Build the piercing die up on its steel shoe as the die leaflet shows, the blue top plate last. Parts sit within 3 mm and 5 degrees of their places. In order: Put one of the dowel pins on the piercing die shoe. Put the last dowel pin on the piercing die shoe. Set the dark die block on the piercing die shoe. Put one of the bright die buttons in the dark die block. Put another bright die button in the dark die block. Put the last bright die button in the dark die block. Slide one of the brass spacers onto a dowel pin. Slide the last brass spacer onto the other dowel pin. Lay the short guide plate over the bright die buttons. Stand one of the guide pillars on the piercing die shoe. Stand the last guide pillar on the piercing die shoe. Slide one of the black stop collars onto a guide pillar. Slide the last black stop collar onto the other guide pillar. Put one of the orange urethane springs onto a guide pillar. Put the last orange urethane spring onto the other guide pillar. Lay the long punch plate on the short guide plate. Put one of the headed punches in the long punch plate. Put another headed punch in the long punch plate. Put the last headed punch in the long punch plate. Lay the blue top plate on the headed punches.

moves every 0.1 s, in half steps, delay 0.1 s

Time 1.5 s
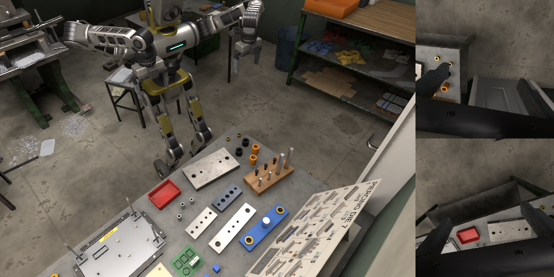C547 R442659467500600500580500560110e375610493 L540666515500600500580500560110e554623585

hold
B500500497
B500500488
B500500475
B500500463
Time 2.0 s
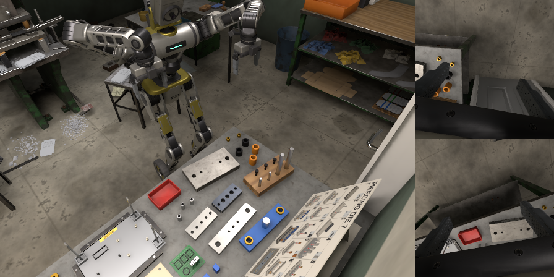C547 R438659467500600500582500557110e372610496 L537666512500600500582500557110e554623581

R497500500 L497500497 B500500453
B500500444
B500500435
B500500429
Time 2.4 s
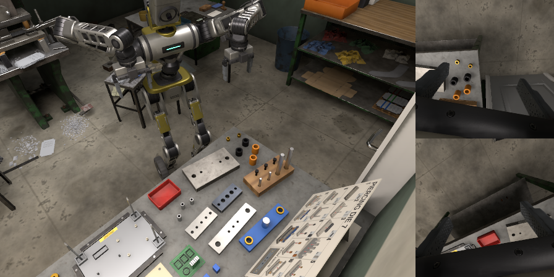C547 R418659470500600500591500542110e358610509 L524666496500600500591500542110e552623562

R498500501 B500500426
B500500424
B500500424
B500500426
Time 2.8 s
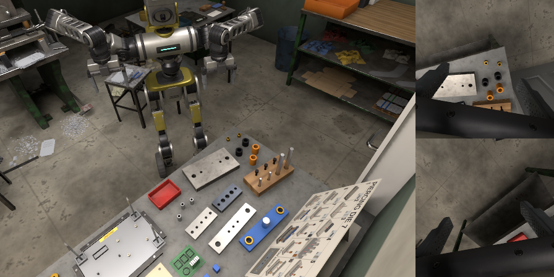C547 R393659478500600500598500520110e343611530 L502666480500600500598500520110e544623537

B500500430
R500500500 B500500435
B500500443
B500500453
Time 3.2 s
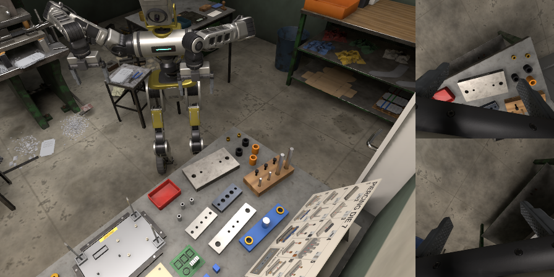C547 R373659490500600500600500500110e334611550 L480666470500600500600500501110e532623518

R502500499 B500500464
B500500475
L503500500 B500500488
R503500497 B503500497
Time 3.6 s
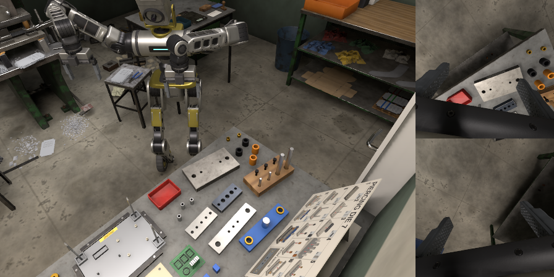C547 R365659495500600500600500492110e332611559 L470666467500600500600500492110e527623510

B512500501
B524500501
L499502496 B536500500
B545500500
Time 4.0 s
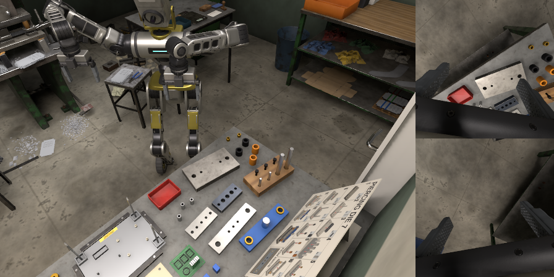C547 R365659486500600500600500493110e331610549 L470666458500600500600500493110e527623501

B553500500
B559500500
R499500498 B563500500
B565500501
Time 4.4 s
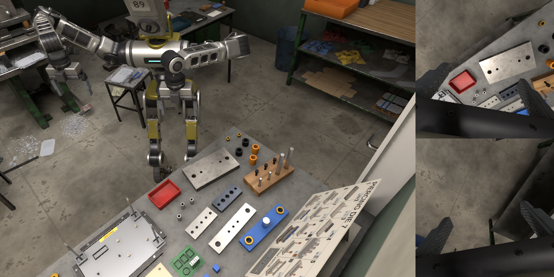C547 R363659461500600500600500493110e330610524 L469666433500600500600500493110e525623476

B564500501
B561500501
B555500500
B548500500
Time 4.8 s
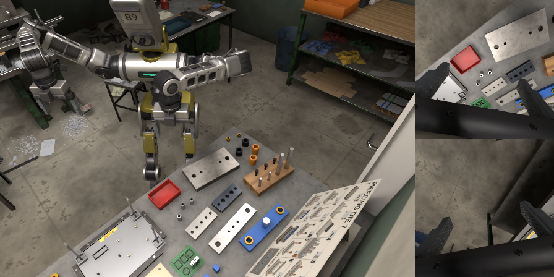C547 R361659433500600500600500493110e328610497 L467666406500600500600500493110e523623450

B539500500
B529500501
B518500500
B507500501
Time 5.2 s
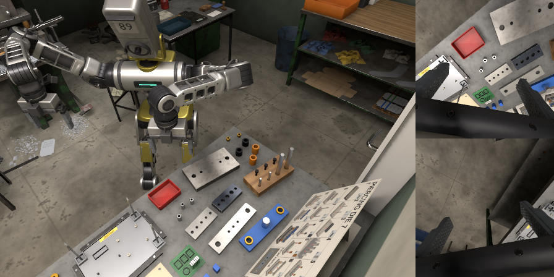C547 R361659420500600500600500493110e327610483 L466666392500600500600500493110e522623436

B500500508
B499500521
R503500500 L503500500 B500500535
B501500547
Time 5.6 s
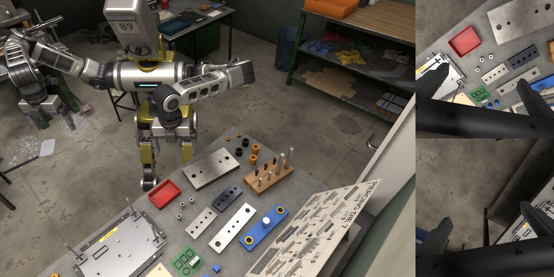C547 R366659416500600500600500499110e328610477 L473666395500600500600500499110e526623442

B501500557
L501500502 B500500565
R502500499 L501500502 B500500571
B500500574
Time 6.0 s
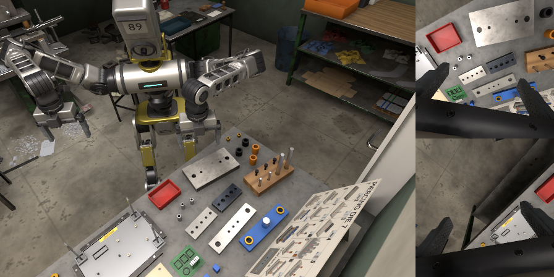C547 R385659404500600500598500518110e337610457 L494666404500600500598500518110e538623460

B500500573
L500500500 B500500570
B500500565
B500500557
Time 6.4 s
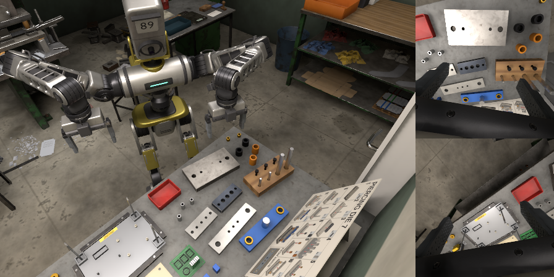C547 R412659395500600500591500541110e350610437 L517666421500600500591500541110e546623483

B500500547
B500500535
R497500500 L499500498 B500500521
hold
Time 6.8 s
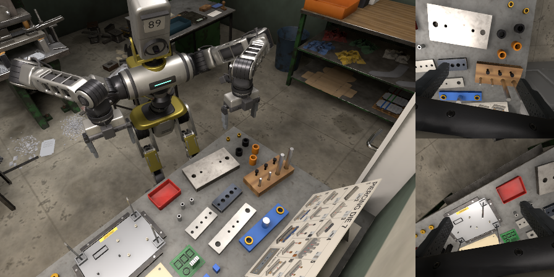C547 R422659393500600500587500549110e359610428 L525666428500600500587500549110e548623496

R497500500 L496500498
hold
hold
hold
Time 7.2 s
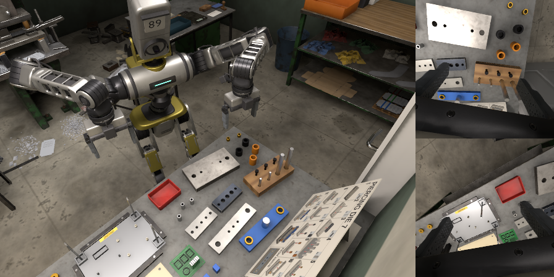C547 R421659393500600500587500549110e358610428 L525666428500600500587500549110e548623495

hold
R497500497500502497500
R495496494501506494500
R488494489501514492500
R480492483501520486500e476508512
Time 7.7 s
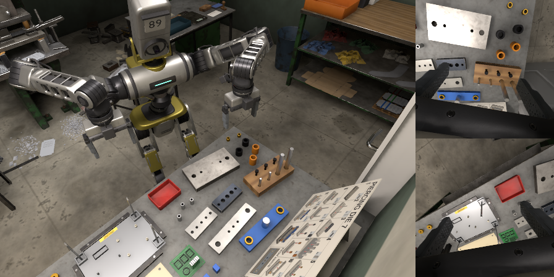C547 R421659392503600500589497546110e356612428 L525666428500600500587500549110e548623495

R475490476503526482500e469510516
R471488472504530476500e462518516
R465488467505536472500e456528519
R459490464507540468500e451536520
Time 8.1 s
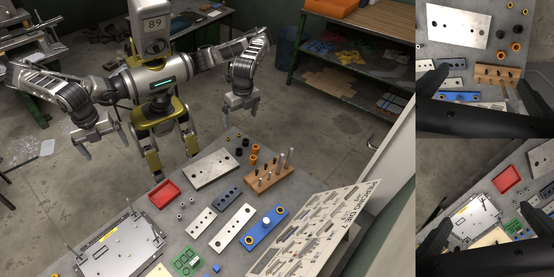C547 R415657387518598500595482526110e348616432 L525666428500600500587500549110e548623495

R455492459508544462500e449542519
R456494456512546459500e447550518
R455500452517548455500e449560514
R456508451520548452500e454570510
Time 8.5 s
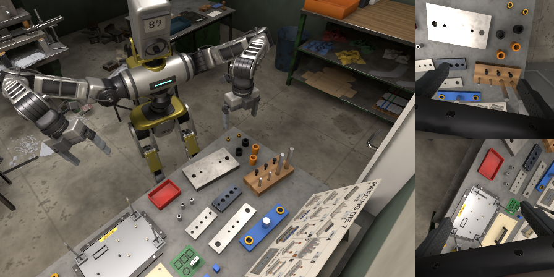C547 R405655378546589497588454491110e337627436 L525666428500600500587500549110e548623495

R462514448523546450500e460574508
R470522445526544447500e467582498
R480530444530542446500
R494538443535538448500
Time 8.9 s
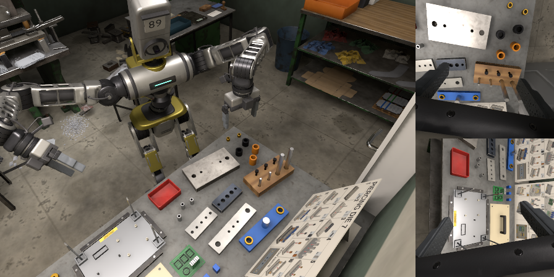C547 R397659366575565490555430454110e329645436 L525666428500600500587500549110e548623495

R514540442539532450500e501586470
R532544442540526451500
R554544442543520454500e525582455
R570542447544516459500e539568450
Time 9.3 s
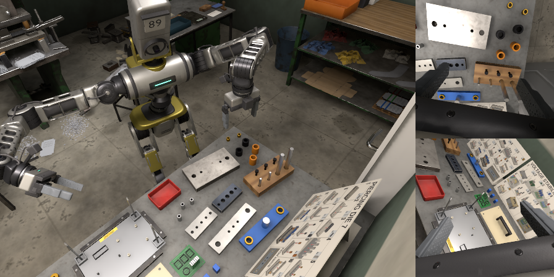C547 R402668354592536486514435425110e332663428 L525666428500600500587500549110e548623495

R591532450540510464500e549556449
R605530457540506470500e558542444
R615520464539502475500e565532446
R622512474536500481500e569520445
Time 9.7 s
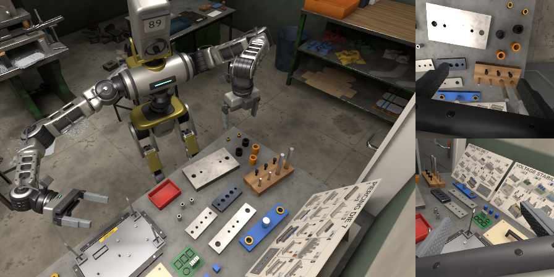C547 R423675343598515488495461408110e345674415 L525666428500600500587500549110e548623495

R625504482533498486500e571506448
R623496488529498491500e571492451
R620490494523496496500e570486460
R611486499520496499500e569478464
